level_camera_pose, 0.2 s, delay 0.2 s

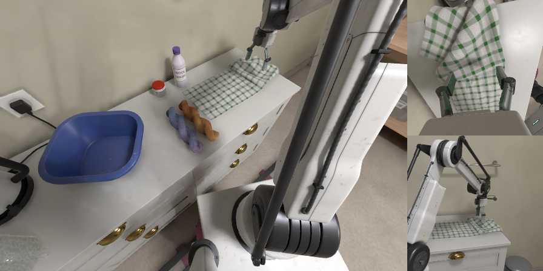R 261 481 714, 0 100 1, 63 0 -78, 95. Camera 1386, 0 86 52, 100 0 0
R565620428500600501563500422095

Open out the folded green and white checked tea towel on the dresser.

R537625409500600500563500422110
